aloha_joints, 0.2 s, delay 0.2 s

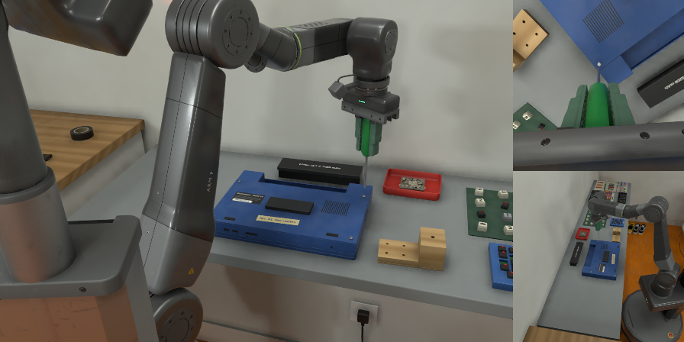R joints 40 32 63 0 85 -167, 435 -397 990, 0 0 -100, 79 61 0, 24. Torso joints 326. Base. Camera -486 -192 1438, 88 3 -47, 0 -100 -5
[0.694, 0.559, 1.103, 0.001, 1.477, -2.923, 0.22, 0.326, 0.000, 0.000, 0.000]

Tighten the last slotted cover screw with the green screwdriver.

[0.691, 0.562, 1.118, 0.000, 1.459, -2.918, 0.00, 0.326, 0.000, 0.000, 0.000]
